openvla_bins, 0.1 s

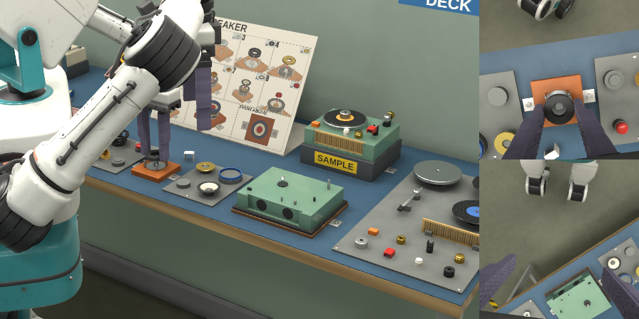R -78 -93 1449, 0 89 45, -23 -43 87, 128. L -196 -18 1851, 0 90 44, -83 -25 50, 44. Camera 1684, 0 -89 -45

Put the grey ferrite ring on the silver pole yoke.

128 128 128 128 128 128 255 128 129 128 128 128 128 78
